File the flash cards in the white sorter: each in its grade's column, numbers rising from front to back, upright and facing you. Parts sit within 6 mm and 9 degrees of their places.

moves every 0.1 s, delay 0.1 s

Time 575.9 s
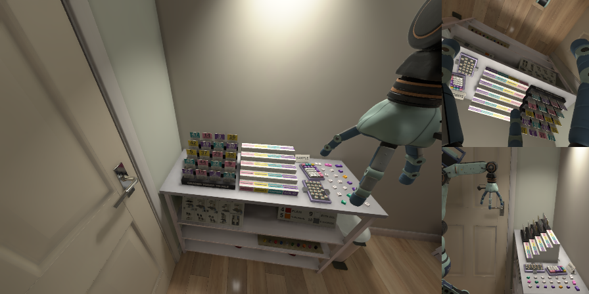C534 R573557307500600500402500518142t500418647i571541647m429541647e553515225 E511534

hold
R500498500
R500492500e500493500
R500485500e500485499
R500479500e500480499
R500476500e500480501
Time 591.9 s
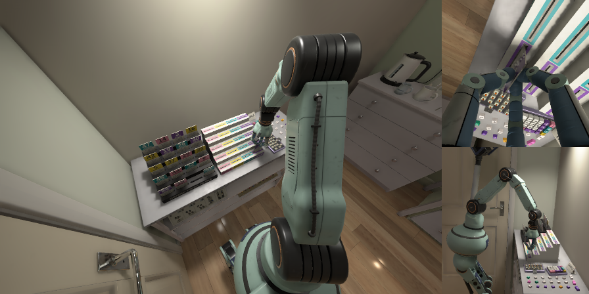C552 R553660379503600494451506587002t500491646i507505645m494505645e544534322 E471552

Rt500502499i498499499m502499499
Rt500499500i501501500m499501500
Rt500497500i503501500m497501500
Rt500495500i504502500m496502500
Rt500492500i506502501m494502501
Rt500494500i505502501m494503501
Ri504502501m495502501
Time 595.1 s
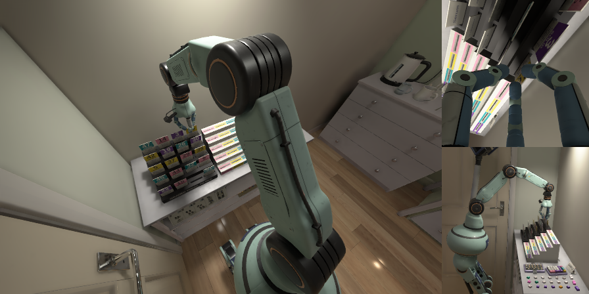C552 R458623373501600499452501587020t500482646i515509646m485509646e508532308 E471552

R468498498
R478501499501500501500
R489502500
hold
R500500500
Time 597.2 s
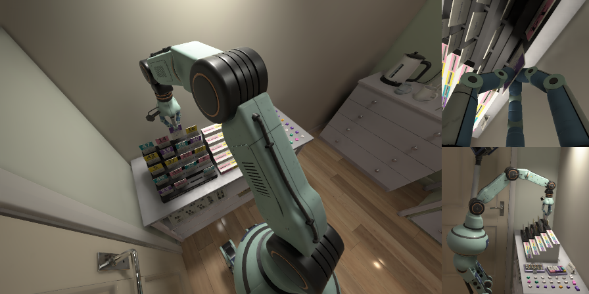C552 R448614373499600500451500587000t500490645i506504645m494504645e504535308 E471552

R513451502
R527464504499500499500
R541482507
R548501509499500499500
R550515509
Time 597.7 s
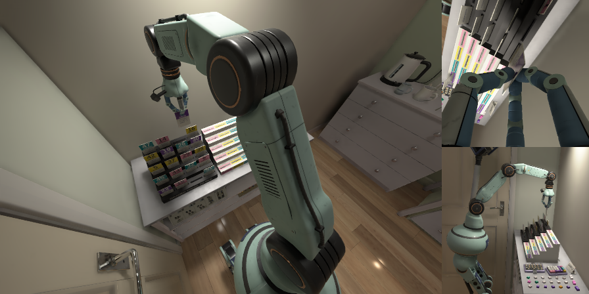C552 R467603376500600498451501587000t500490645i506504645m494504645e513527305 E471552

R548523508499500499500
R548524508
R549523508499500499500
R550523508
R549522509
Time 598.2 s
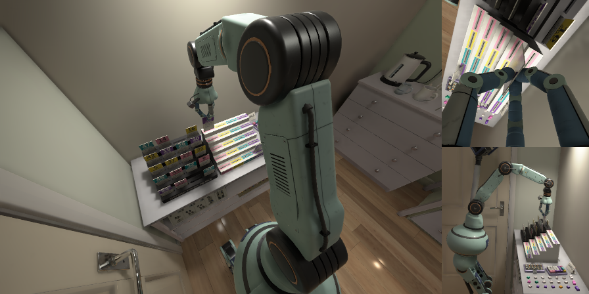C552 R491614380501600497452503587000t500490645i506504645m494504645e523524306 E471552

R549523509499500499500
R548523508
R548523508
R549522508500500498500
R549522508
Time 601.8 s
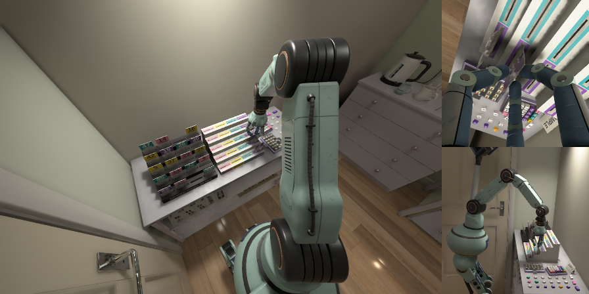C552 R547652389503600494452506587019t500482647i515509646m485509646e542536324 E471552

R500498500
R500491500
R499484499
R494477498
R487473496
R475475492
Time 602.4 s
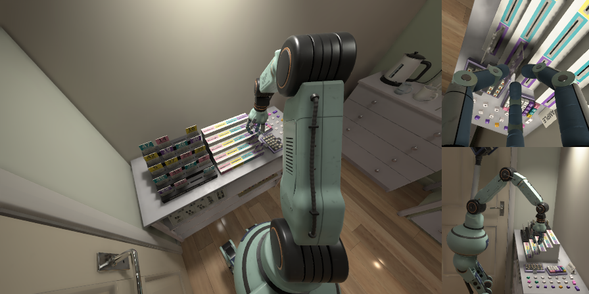C552 R545644389503600494452506587020t500482647i515509646m485509646e540531319 E471552

R463481488501500501500
R455486485
R452489484
R451492485
R450494485500500501500
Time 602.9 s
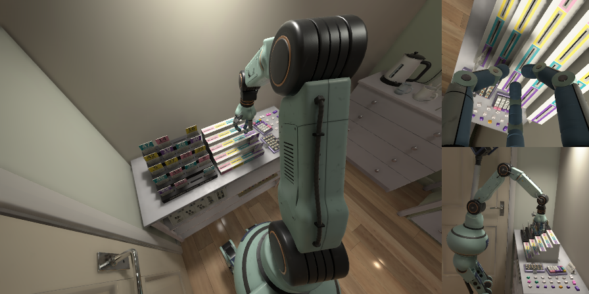C552 R523636382502600496452505587020t500482647i515509646m485509646e532526311 E471552

R451495485501500501500
R451496484
R450496484
R451496485500500501500
R450496485
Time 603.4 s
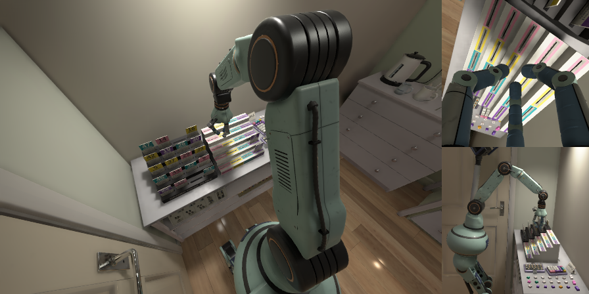C552 R496633373502600497452504587020t500482647i515509646m485509646e523525306 E471552

R450496485501500501500
R451496485
R451496484
R451496484500500501500
R451496485
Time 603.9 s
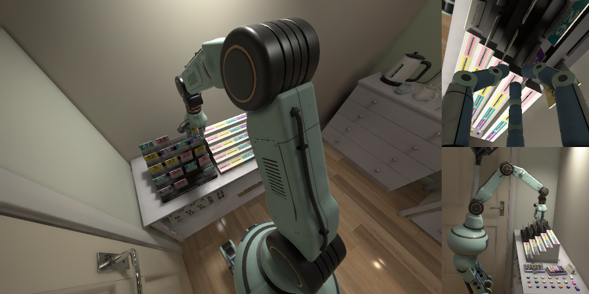C552 R467630364502600498452502587020t500482647i515509646m485509646e513527304 E471552

R451497485500500501500
R451498485501500501500
R455499486
R461499488
R472501491500500501500
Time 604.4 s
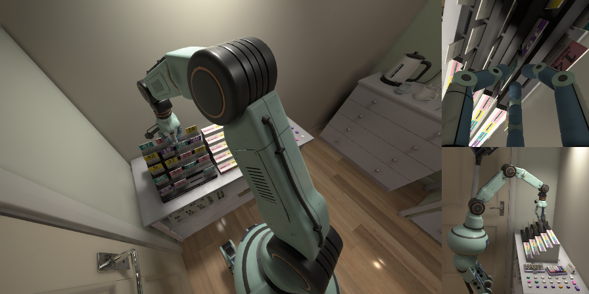C552 R444629357501600499452501588020t500482647i515509646m485509646e501533303 E471552

R481503494501500502500
R490502497
hold
hold
hold
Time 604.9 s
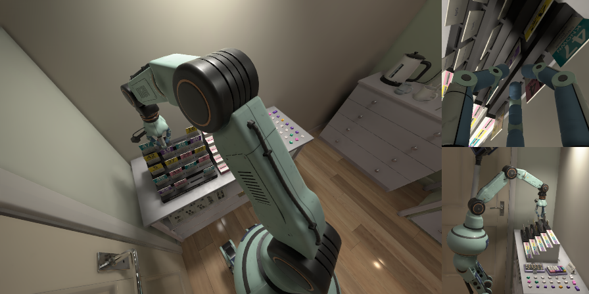C552 R436630355500600500452500588020t500482647i515509646m485509646e498534302 E471552

hold
R501509499
R502517498t500505500i496498500m504498500
R501518499
R500515499t500505500i496497500m504497500
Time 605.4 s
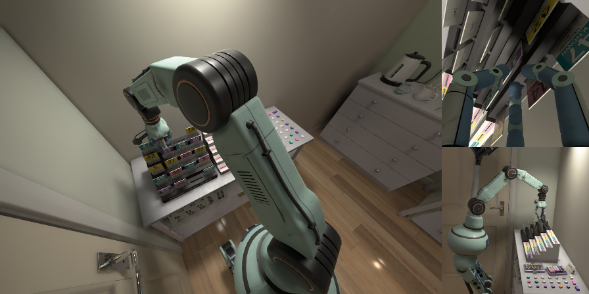C552 R437635354500600500452500588016t500485647i514508646m486508647e498535303 E471552

R500508500t500504500i496497500m504497500
Rt500502499i498498499m502498499
Rt500506497i493496496m507496496
Rt500502499i498499499m503499499
R500498500t500505498i495497497m505497497
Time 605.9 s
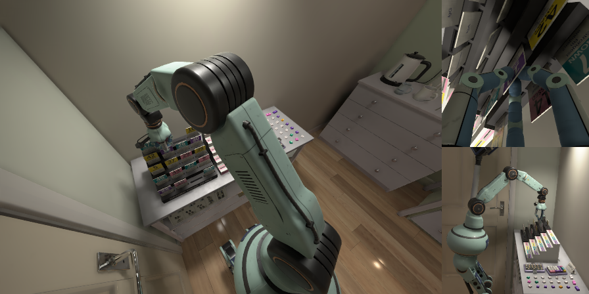C552 R437638354500600500452500588003t500490646i508505645m492505645e497536304 E471552

R500489500t500508497i493495496m507495496
R500478500t500508496i492494495m508494495
R500466500
R501458500
R504452501499500499500i494495496m506495496
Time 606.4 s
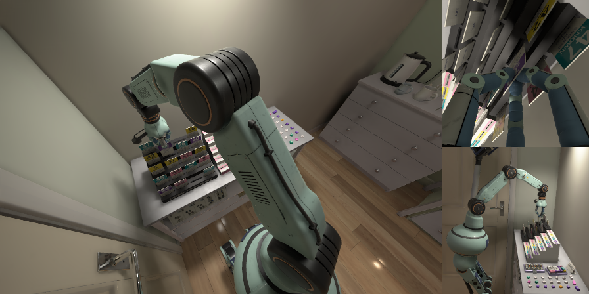C552 R437627354500600500452500587000t500491646i506504644m494504645e500532301 E471552

R510451504
R523460510
R535472515
R543490518499500499500
R546505520
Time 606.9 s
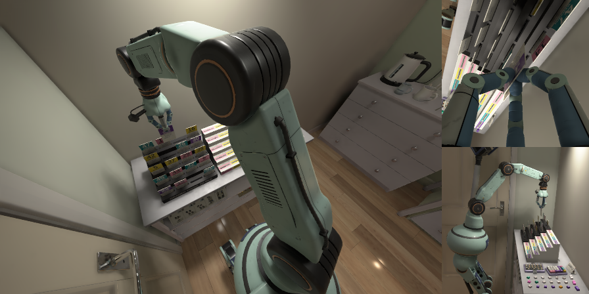C552 R449606359500600499452501587000t500491646i506504644m494504645e510525299 E471552

R546513521
R546514520499500499500
R547514520
R547515520t500508496i494494496m506494496
R547515520
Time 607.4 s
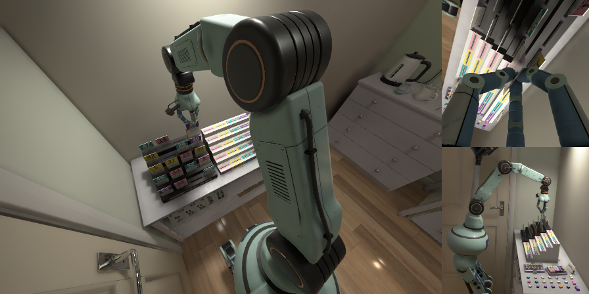C552 R474613370501600497452503587000t500491646i506504644m494504645e519523302 E471552

R546514521499500499500
R546514521
R547515520
R548515520500500499500
R547514520
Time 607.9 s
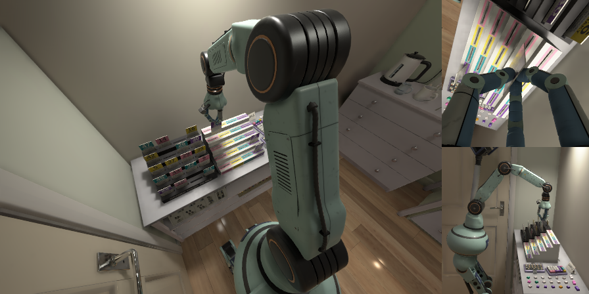C552 R500621381501600496451504587000t500491646i506504644m494504645e527525308 E471552

R547514521500500499500
R547515521i495494497m505493497
R547515521499500499500
R546514520
R542513518
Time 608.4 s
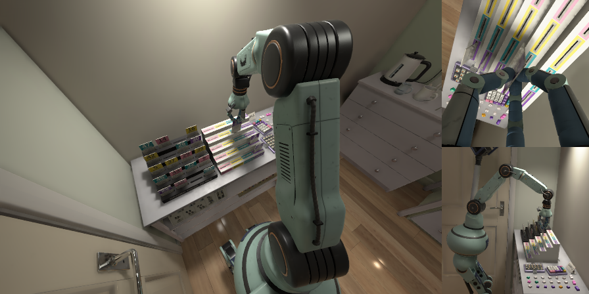C552 R528630393502600494452506587000t500491646i506504645m493504645e535531318 E471552

R537511516
R528509512500500499500
R519506508
R510503504
hold
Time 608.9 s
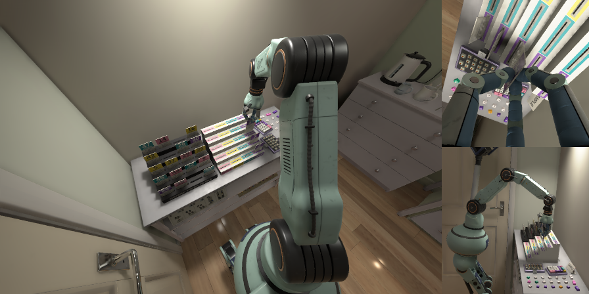C552 R541634399502600494452506587000t500491646i506504645m493504645e540535323 E471552

R500500500t500508496i496494497m504494497
hold
R500501500
R500507500i497495497
R501514500m503495497
R501514500t500507496
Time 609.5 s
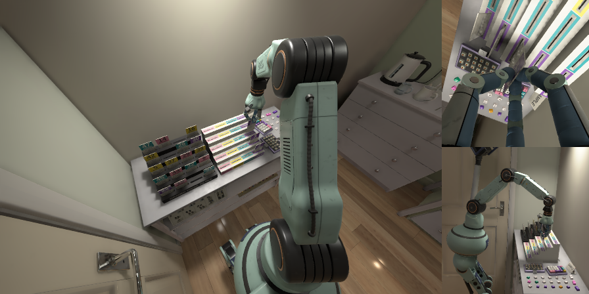C552 R542636399502600494452506587000t500491646i507504645m493504645e540536324 E471552

R500512500
R500511500500499500500t500509495m504494497
R500511500t500510495i496494497
R500512500m504494496
R500512500t500509495
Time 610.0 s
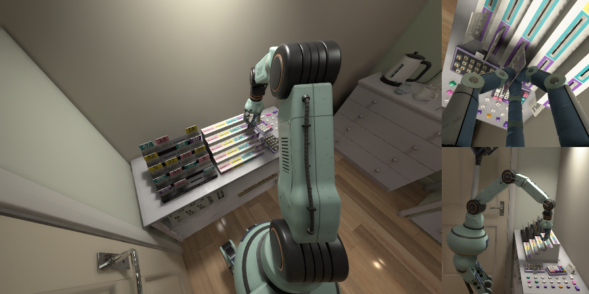C552 R542643399502600494451506587000t500491646i507504645m493504645e540538326 E471552

R500508500
R500503500
hold
hold
Rt500505498i498497499m502497499
Rt500500501i499500500m501500500
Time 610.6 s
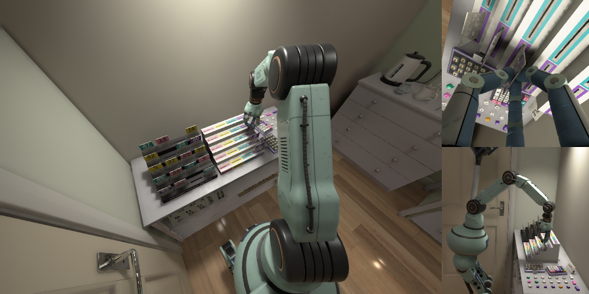C552 R542645399502600494451506587001t500490646i507504645m493504645e540539327 E471552

Rt500498500i502501500m498501500
Rt500496500i504502500m496502500
Rt500494499i506503500m494503500
Rt500494500i507503501m494503501
Ri505503501m495503501
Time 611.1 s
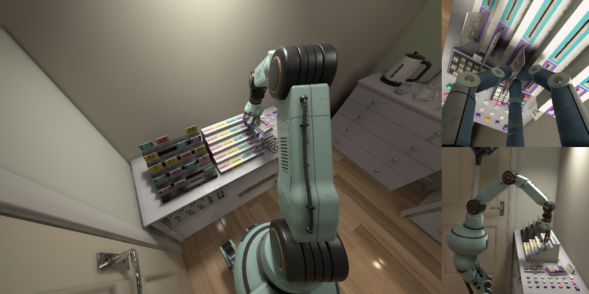C552 R542645399502600494451506587014t500484646i512507645m488507645e540539327 E471552

Ri503502501m497502501
hold
R500499500
R500495500
R500487500
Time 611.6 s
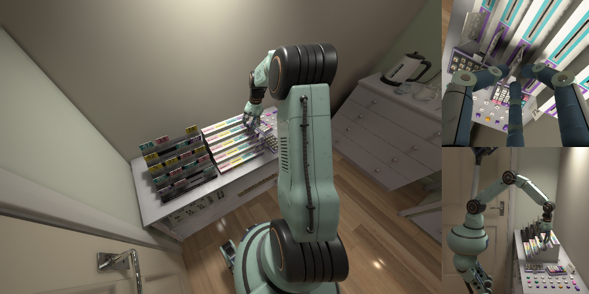C552 R542644399502600494451506587019t500482647i515509646m485509646e540539327 E471552

R498478498
R494471495
R485471488
R472478478500500500500
R463488470
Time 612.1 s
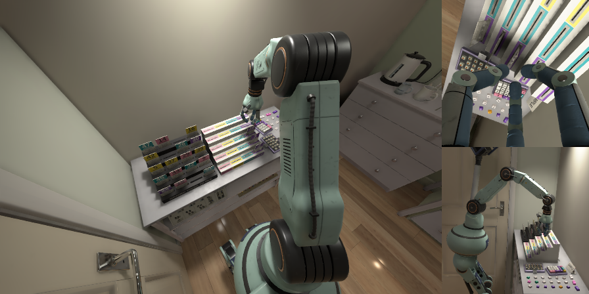C552 R533631392503600495451506587019t500482647i515509646m485509646e537531318 E471552

R458496466501500500500
R457502465
R457506465500500501500
R457509466
R457510465500500501500
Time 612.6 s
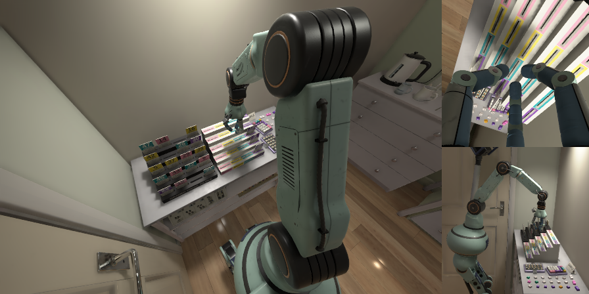C552 R510633373503600496451504587019t500482647i515509646m485509646e529523306 E471552

R457510466
R457509466
R457510466500501501500
R458510466
R458510466500500501500
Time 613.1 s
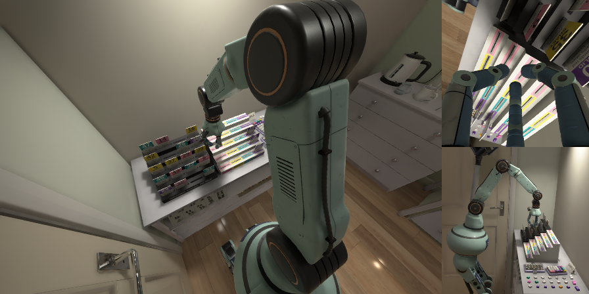C552 R489638356502600497452504587019t500482647i515509646m485509646e522521299 E471552

R457510466
R457510465500500501500
R457510466
R458510466500500501500
R457510466
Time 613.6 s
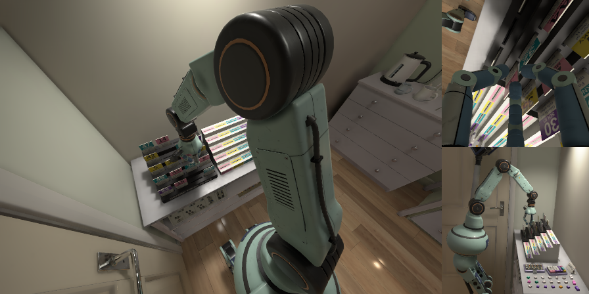C552 R466643338502600498452503587019t500482647i515509646m485509646e512522295 E471552

R457510465500500502500
R457511466
R460511468500500501500
R464511472
R471510477501500501500
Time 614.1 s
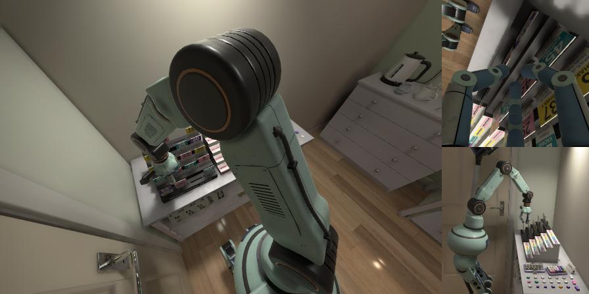C552 R444649320501600499452502587019t500482647i515509646m485509646e500527291 E471552

R480509483
R488507490
hold
hold
hold
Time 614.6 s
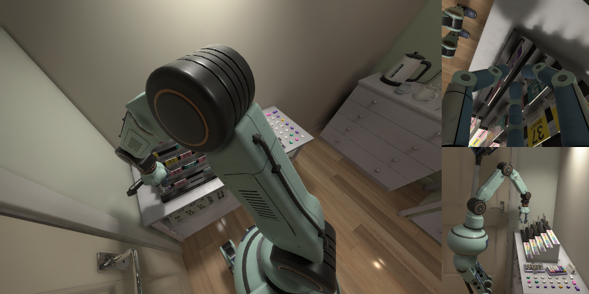C552 R438652315501600500452501588019t500482647i515509646m485509646e495529290 E471552

hold
R500508500
R500516500500500501500t500505500i496498500m503498500
R500518501
R500515501t500505500i496498500m504498500
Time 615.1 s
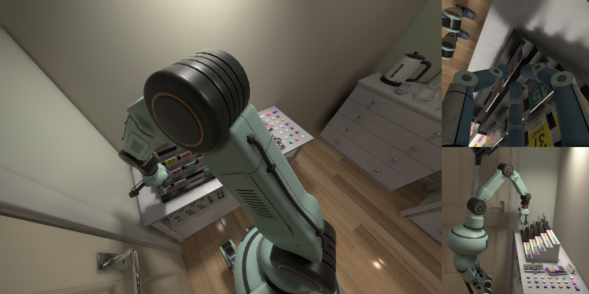C552 R438657315500600500452500588014t500485647i513507646m487508646e493531291 E471552

R500509500t500505500i496498500m504498500
Ri497498500m504498500
Rt500503498i496497498m504498498
Rt500506497i492495496m508495496
R500498500t500508496i490494494m510494494
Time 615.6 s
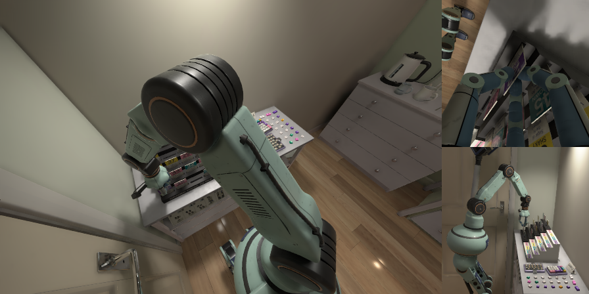C552 R438660315500600500452500588003t500490646i507505645m493505645e492533292 E471552

R500489500m508495495
R500477500t500508496
R501464500m506495496
R501456501m507495496
R505451504
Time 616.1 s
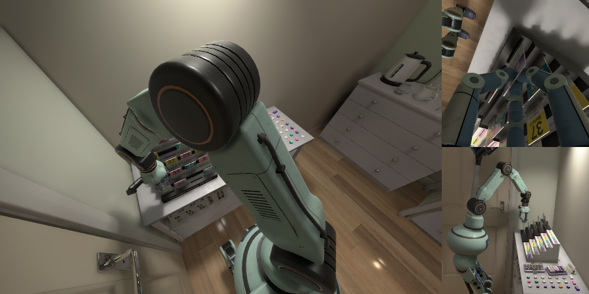C552 R438645316499600500452500588000t500491646i506504645m494505645e499526288 E471552

R511452510
R522464521499500499500
R533480531
R538491537
R539495538
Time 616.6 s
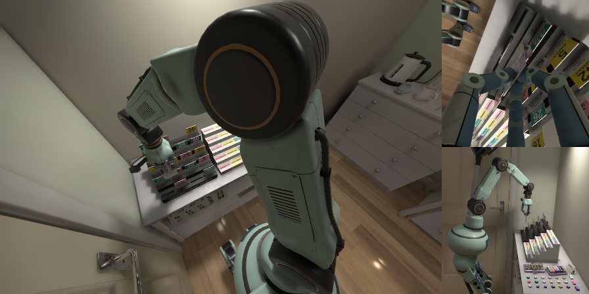C552 R451629328500600499452501587000t500491646i506504645m494505645e512519287 E471552

R540496539500500499500i494494496m507494495
R541497538
R540497538500500499500
R540497538
R540497539500500499500
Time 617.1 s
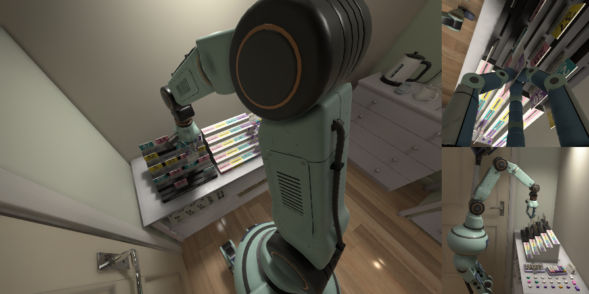C552 R473627349500600498452502587000t500491646i507504645m494504645e520518293 E471552

R540497539
R539497538500500499500
R540497538
R540497538500500498500
R540497538
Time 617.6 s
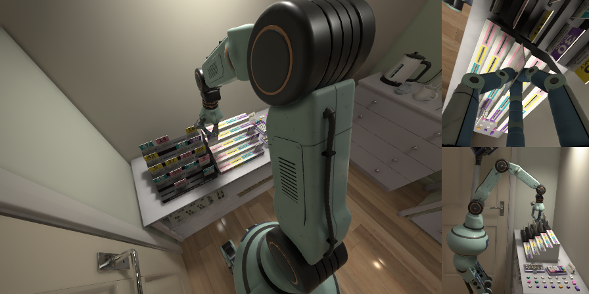C552 R497625372501600497452504587000t500491646i507504645m494504645e525521301 E471552

R540497539
R539497538500500499500
R540496538
R540497538
R539498538500500499500
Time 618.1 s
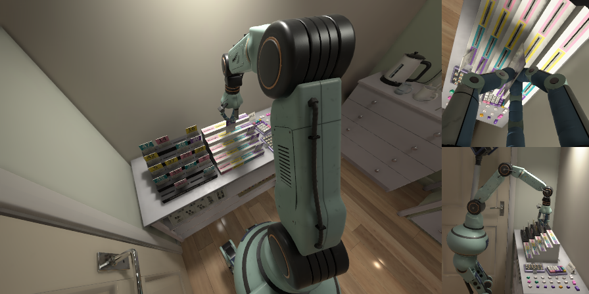C552 R519623393502600496451504587000t500491646i507504645m494504645e531528314 E471552

R539499538
R536501535
R531504529500500500500
R522507521
R514509514500499499500
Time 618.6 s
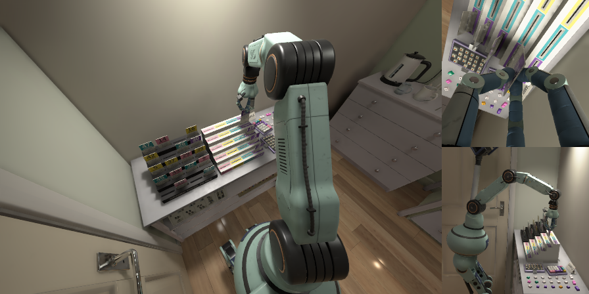C552 R535625408502600495451505587000t500491646i507504645m494504645e537539327 E471552

R507506507
hold
Ri495494497m508494495
hold
R499502500500501500500
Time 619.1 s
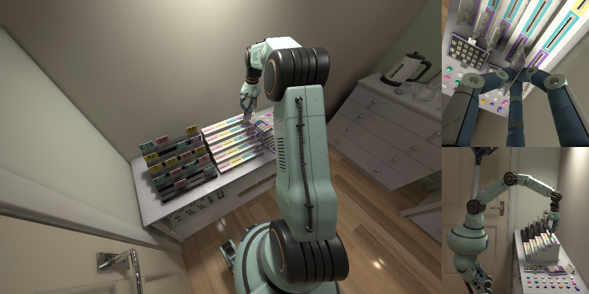C552 R536626410503600495451506587000t500491646i507504645m494504645e538541328 E471552

R500509499500502500500
R500515498500503501500
R500515499
R501512500
R500511501
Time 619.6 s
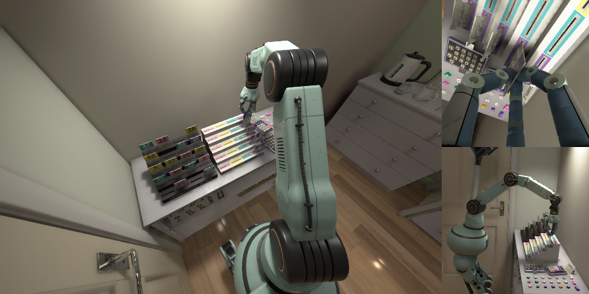C552 R536632409502600495454505588000t500491646i507504645m494504645e538542329 E471552

R500510500
R500512500
R500513500
R500509500
hold
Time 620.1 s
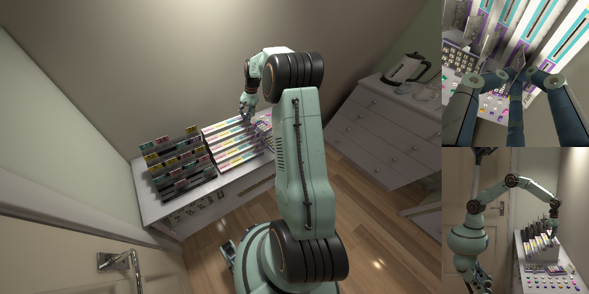C552 R536638409502600495454505588000t500491646i507504645m494504645e538544331 E471552

Rm507493494
hold
Rt500506497i496496497m506495496
Rt500502499i499499499m502498499
Rt500499500i501501500m499501500
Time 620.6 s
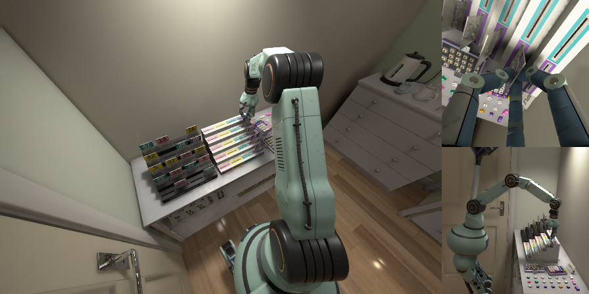C552 R536638409502600495454505588001t500490646i507504646m494504645e538544331 E471552

Rt500497500i503502500m497502500
Rt500495500i504502500m495502500
Rt500493500i506503501m493503501
Rt500495500i506503501
Rm496502502
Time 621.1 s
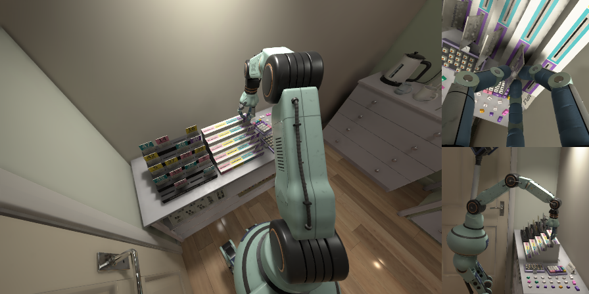C552 R536638409502600495454505588015t500483646i513508646m487508645e538544331 E471552

Rm497501501
R500499500
R500498500
R500492500
R500485499
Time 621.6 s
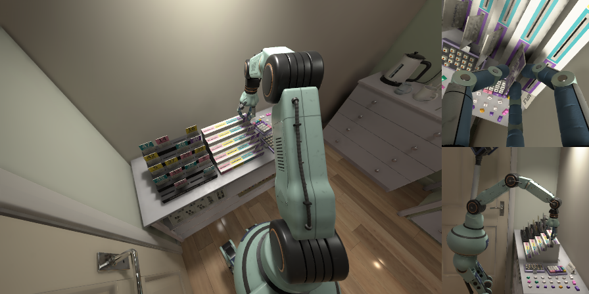C552 R536637409502600495453505588019t500482646i515509646m485509646e538543330 E471552

R497477498
R492471496
R481473489
R469479482501500500500
R461488478
